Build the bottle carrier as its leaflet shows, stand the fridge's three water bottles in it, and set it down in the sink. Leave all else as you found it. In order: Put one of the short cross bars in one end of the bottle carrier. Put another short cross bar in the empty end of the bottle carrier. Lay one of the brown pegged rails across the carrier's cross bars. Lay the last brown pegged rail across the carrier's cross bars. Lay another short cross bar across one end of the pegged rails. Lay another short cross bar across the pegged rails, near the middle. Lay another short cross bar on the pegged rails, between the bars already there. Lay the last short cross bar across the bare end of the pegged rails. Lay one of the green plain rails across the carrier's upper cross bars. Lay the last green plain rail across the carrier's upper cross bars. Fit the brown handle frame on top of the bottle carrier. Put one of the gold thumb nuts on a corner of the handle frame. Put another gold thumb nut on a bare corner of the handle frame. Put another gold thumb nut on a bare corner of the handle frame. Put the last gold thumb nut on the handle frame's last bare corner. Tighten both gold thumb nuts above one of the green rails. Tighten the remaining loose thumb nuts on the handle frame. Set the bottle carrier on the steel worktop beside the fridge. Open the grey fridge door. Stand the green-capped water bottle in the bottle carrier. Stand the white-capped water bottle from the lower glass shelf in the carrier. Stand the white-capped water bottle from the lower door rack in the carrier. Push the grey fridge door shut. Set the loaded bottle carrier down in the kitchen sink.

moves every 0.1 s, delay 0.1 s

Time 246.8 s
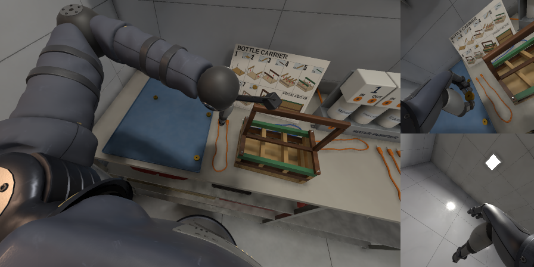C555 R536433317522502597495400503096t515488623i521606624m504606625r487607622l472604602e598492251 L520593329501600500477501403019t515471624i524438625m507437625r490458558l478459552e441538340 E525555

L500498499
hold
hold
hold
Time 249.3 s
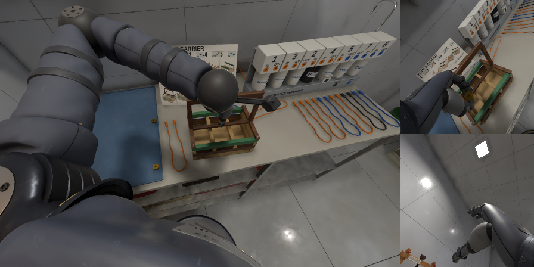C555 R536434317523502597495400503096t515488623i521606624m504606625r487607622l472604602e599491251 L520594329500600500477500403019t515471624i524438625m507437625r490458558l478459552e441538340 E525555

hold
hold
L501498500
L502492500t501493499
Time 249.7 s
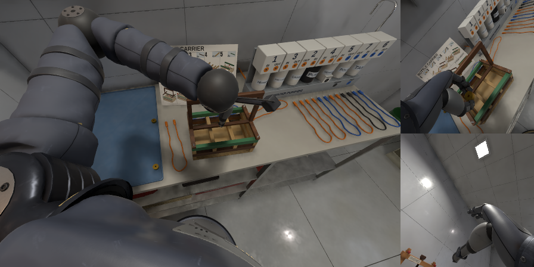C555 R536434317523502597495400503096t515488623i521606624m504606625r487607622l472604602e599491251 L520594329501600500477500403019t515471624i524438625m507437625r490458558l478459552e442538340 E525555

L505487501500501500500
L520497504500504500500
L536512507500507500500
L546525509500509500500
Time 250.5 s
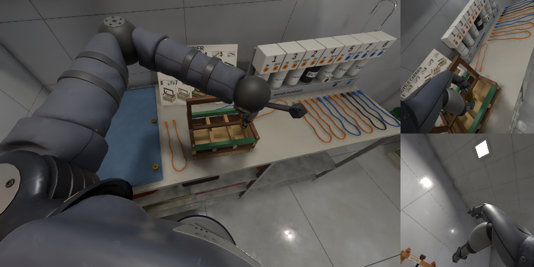C555 R536435317523502597495400503096t515488623i521606624m504606625r487607622l472604602e599491251 L543604334500600500463500407019t515471625i524438625m507437625r490458558l478459552e459544341 E525555

L541533508501508499500
L527528506500505500500
L513521503
L503512500500501499500
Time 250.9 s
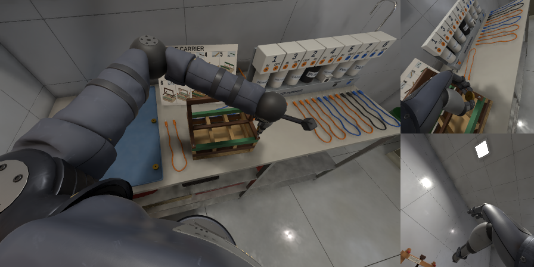C555 R536434317523502597495400503096t515488623i521606624m504606625r487607622l472604602e599491251 L559617337499600500453499412019t515471625i524438625m507437625r490458558l478459552e472552340 E525555

hold
L499500500
hold
hold
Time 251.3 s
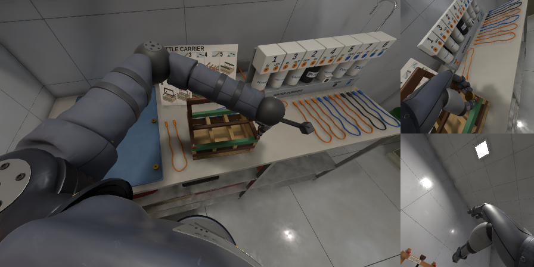C555 R536434317523502597495400503096t515488623i521606624m504606625r487607622l472604602e599491251 L560620337500600500452500412019t515471625i524438625m507437625r490458558l478459552e473554340 E525555

hold
hold
hold
L500504500
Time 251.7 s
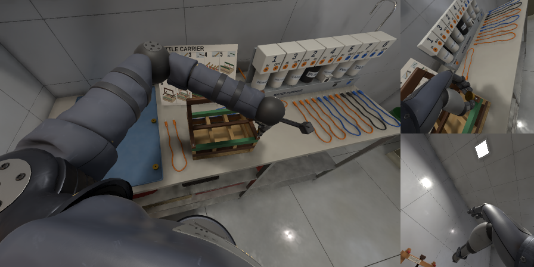C555 R536434317523502597495400503096t515488623i521606624m504606625r487607622l472604602e599491251 L560620337500600500452500412019t515471625i524438625m507437625r490458558l478459552e473554340 E525555

L501509500
L501510500
L501508500
L500507500
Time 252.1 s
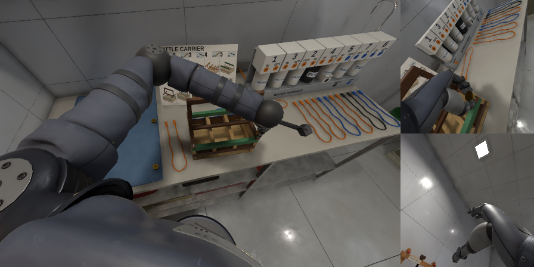C555 R536434317523502597495400503096t515488623i521606624m504606625r487607622l472604602e599491251 L561623337500600500452500412019t515471625i524438625m507437625r490458558l478459552e473556339 E525555

L499506500
L499504500
L500503500e501497500
Le501497500
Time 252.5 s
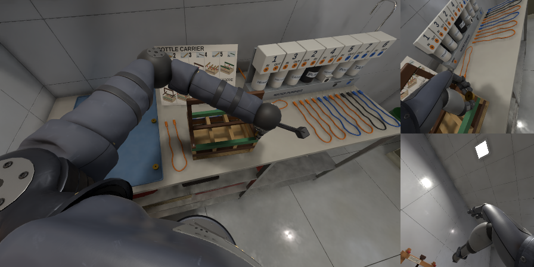C555 R536434317523502597495400503096t515488623i521606624m504606625r487607622l472604602e599491251 L561626337500600500452500412019t515471625i524438625m507437625r490458558l478459552e473557339 E525555

hold
hold
Lt501494499i499502500
Lt500498500i500501500m500501500
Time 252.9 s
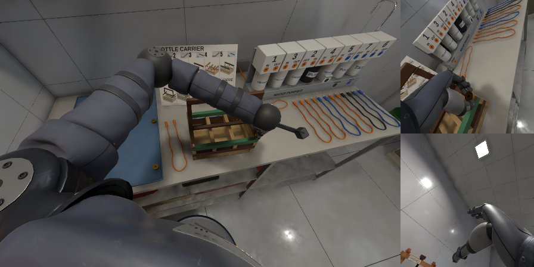C555 R536434317523502597495400503096t515488623i521606624m504606625r487607622l472604602e599491251 L561626337500600500452500412019t515471625i524438625m507437625r490458558l478459552e474557339 E525555

Lt500501500i500499500m500499500
Lt500502500i500498500m500498500
Lt500503500i500496500m500497500
Lt500504500i500496500m500496500
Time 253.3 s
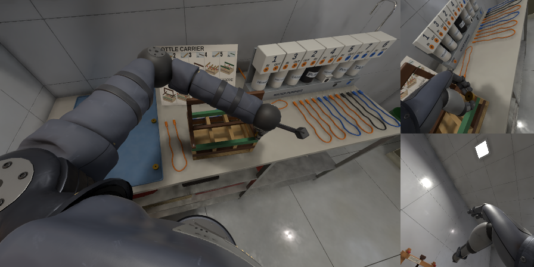C555 R536434317523502597495400503096t515488623i521606624m504606625r487607622l472604602e599491251 L561626337500600500452500412022t515473625i524436625m507435625r490458558l478459552e474557339 E525555

Lt500507500i500492500m500492500r500502503l500501502
Li500493500r500501504l501502505
Lr500500504
Lr500500504l500500503
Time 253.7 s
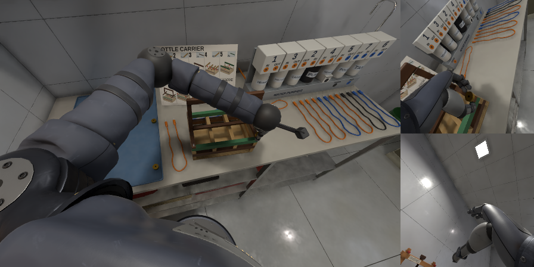C555 R536434317523502597495400503096t515488623i521606624m504606625r487607622l472604602e599491251 L561626337500600500452500412036t515479625i524428625m507428625r490459560l478460555e474557339 E525555

Lm499499500r500500502l500500502
Lr500500502l500500502
Lr500500502
hold
L500499500r500501501
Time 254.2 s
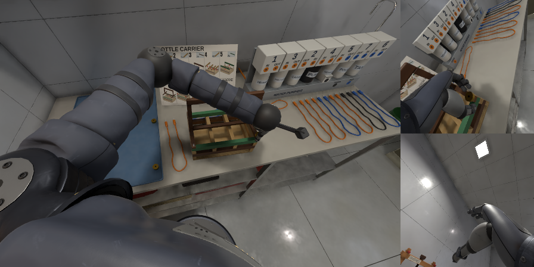C555 R536434317523502597495400503096t515488623i521606624m504606625r487607622l472604602e599491251 L561626337500600500452500412039t515481625i524426625m506426625r490459565l478460559e474557339 E525555

L499492499
L495483497500502500500
L481477489501507500500
L466476480501511500500
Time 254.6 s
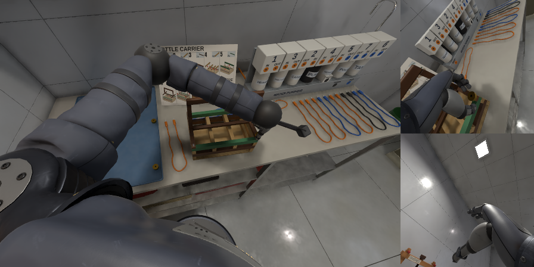C555 R536435317523502597495400503096t515488623i521606624m504606625r487607622l472604602e599491251 L559622336500600500450500413039t515481625i524426625m506426625r490460566l478460559e472555340 E525555

Re500500500 L454477477500514500500e452481506
L447478480499515500500e444481503
L444476489499513501500e435481499
L445473498499510501500e431481493
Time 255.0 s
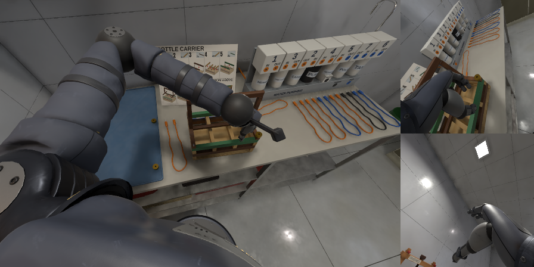C555 R536434317522502597495400503096t515488623i521606624m504606625r487607622l472604602e599491251 L540612328500600500434501425039t515481625i524426625m506426625r490460566l478460559e454547342 E525555

L446470505500508500500e429481485
L447470509500508500500e428483477
L447470510499507501500
L447469510499507501500
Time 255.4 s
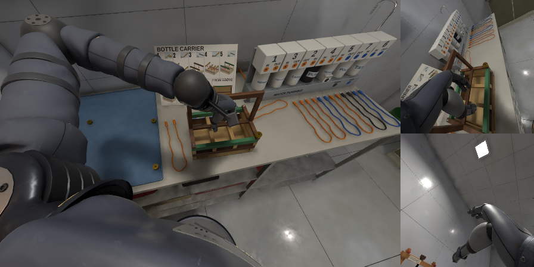C555 R536434317522502597495400503096t515488623i521606624m504606625r487607622l472604602e599491251 L517599330500600501425501434039t515481625i524426625m506426625r490460566l478460559e424540336 E525555

L447469510500507500500
L447470511500507500500
L445475514500507501500
L445483518500508501500
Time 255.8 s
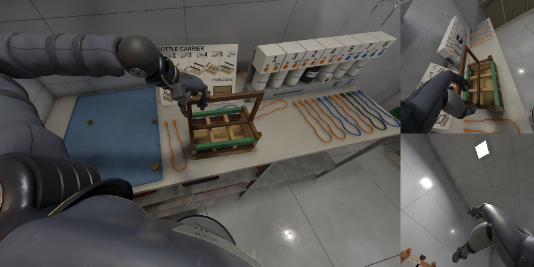C555 R536434317522502597495400503096t515488623i521606624m504606625r487607622l472604602e599491251 L494586334501600501419501441039t515481625i524426625m506426625r490460566l478460559e396541318 E525555

L447497524499509501500
L450512529499509501500
L457525533500509501500
L463534535500509501500
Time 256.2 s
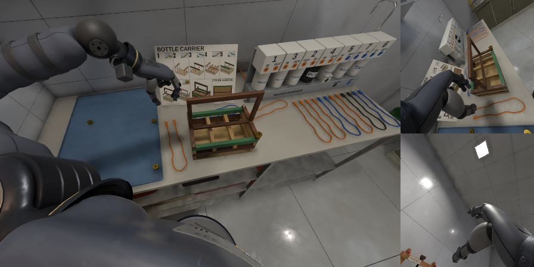C555 R536434317522502597495400503096t515488623i521606624m504606625r487607622l472604602e599491251 L472587345500600500413500452039t515481625i524426625m506426625r490460566l478460559e381549300 E525555

L468540535500509501500
L469542535501509500500
L470542535501509500500
L470541535501509500500
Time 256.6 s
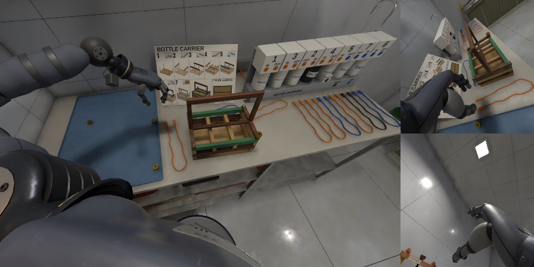C555 R536434317523502597495400503096t515488623i521606624m504606625r487607622l472604602e599491251 L458604360501600499407500463039t515481625i524426625m506426625r490460566l478460559e379551296 E525555

L470541535501508501500
L471542534501508501500e513499523
L474545530501508500500e516501525
L479548525501506500500e518504526
